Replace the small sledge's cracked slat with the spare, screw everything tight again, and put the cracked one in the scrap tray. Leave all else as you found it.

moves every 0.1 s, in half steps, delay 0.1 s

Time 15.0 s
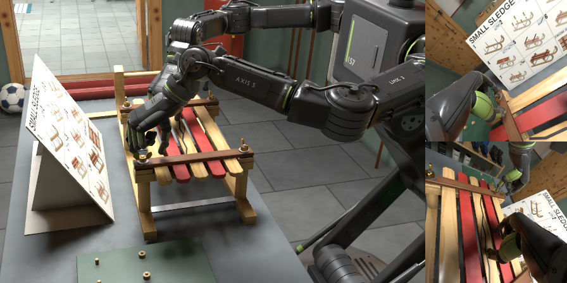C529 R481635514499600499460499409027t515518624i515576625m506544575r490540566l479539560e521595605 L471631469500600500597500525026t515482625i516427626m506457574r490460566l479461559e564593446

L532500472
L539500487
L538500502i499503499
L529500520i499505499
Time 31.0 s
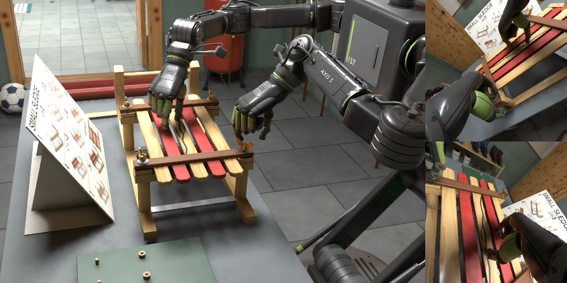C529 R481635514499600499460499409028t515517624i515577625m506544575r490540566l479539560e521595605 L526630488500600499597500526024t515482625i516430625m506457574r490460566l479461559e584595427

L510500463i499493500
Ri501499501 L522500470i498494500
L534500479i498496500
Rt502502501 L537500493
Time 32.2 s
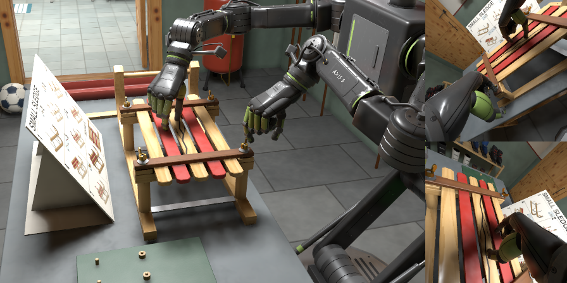C529 R481635514499600499459499409028t515517625i515576626m506544575r490540566l479539560e521595605 L533630489500600499596500526026t515483624i514427625m506457574r490460566l479461559e586595426

L461500489i501497501e498494499
Ri500498500 L471500476i500495501
L486500465i499494501
L502502462i499493501
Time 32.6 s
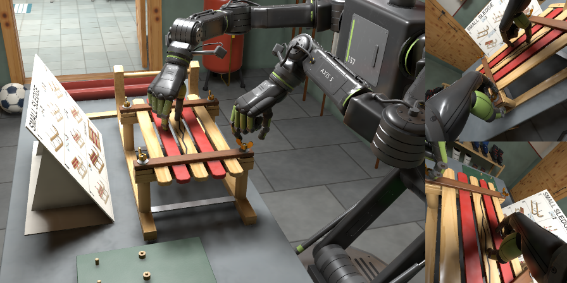C529 R481635514500600500459499409027t515518624i515577625m506544575r490540566l479539560e521595605 L525630487500600499597500526024t515482625i517430625m506457574r490460566l479461559e584594427

L515500465i498493501
Rt502502500i500497500 L528500472i498494500
L536500484
Ri500497501 L537500499i499501499
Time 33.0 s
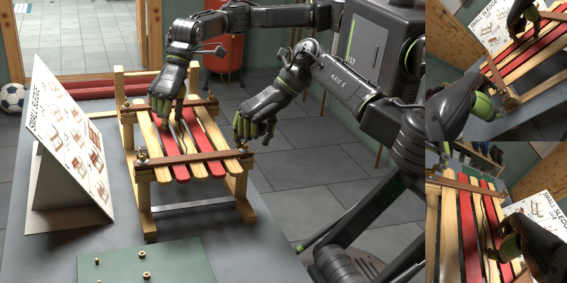C529 R481635514500600499460499409028t515518624i515577625m506544575r490540566l479539560e521595605 L528630481500600500597501525029t515482625i515420626m506457574r490460566l479461559e592594422

L533500515i499504500
L520500527i500504500
L504500534i501503500
L491500535
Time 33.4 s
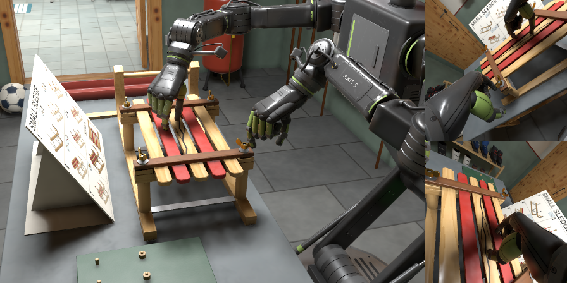C529 R481635514499600499460498409028t515517624i515576626m506544575r490540566l479539560e521595605 L536630483499600500597501526029t515483624i514422626m506457574r490460566l479461559e593594421

Rt503504501 L482500530
L478500519e472494517
Ri501499500 L477500509
R502540505 L484500502
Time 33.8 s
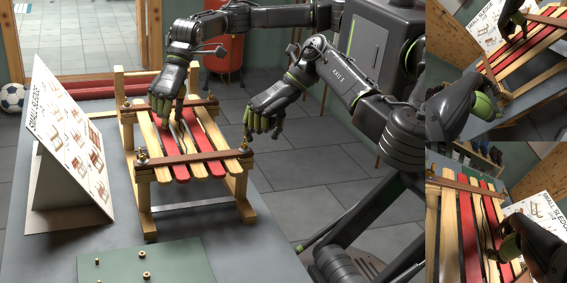C529 R481635514499600499460498409028t515517625i515576626m506544575r490540566l479539560e521595605 L533630489500600499597500526028t515483624i515423625m506457574r490460566l479461559e586594426

hold
Rt502504500
hold
hold
L505500498
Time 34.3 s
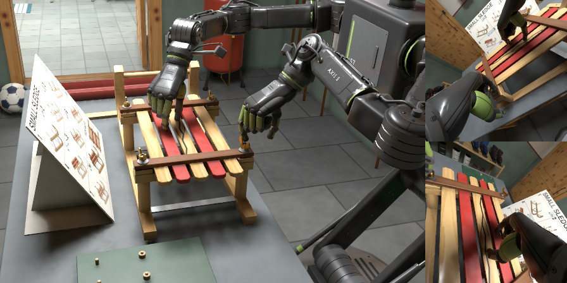C529 R481635514499600499459499409027t515517625i515576626m506544575r490540566l479539560e521595605 L531630489500600499597500526028t515483624i515424625m506457574r490460566l479461559e585594426

L510498495
L510490495501498498500
R502536505 L505484498
R502520505 L500476500500500500500
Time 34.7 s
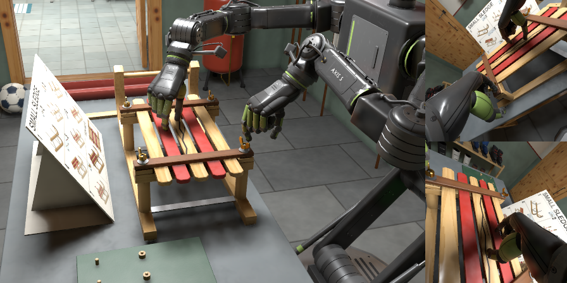C529 R481635514499600499459499409027t515517625i515576626m506544575r490540566l479539560e521595605 L533629489500600500596500527028t515483624i515424625m506457574r490460566l479461559e586593425

R502498505i500498499 L496470500
R503468503t501503499 L488474504500506500500
R506440507500502500500t500499499 L477484509500512500500
R518436515499510502500t499497500i500501501 L463490514500522500500
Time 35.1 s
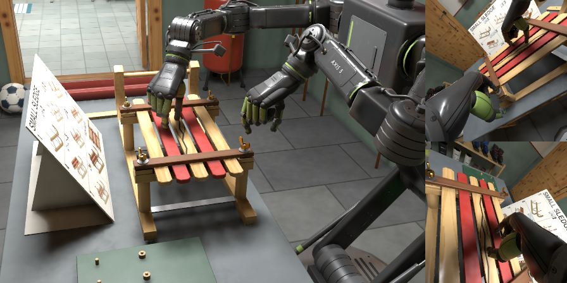C529 R481633514500600500459500409023t517521625i515575625m506544575r490540566l479539560e521594605 L531624489500600500597500525028t515483624i515424625m506457574r490460566l479461559e585591426

R524452528500518500500 L448494519500530500500
R528472539500526500500t499498500 L439498520499532502500
R532488544500530500500t499499500 L435500520499532502500
R535496548500532500500e510488547 L435500520500534500500
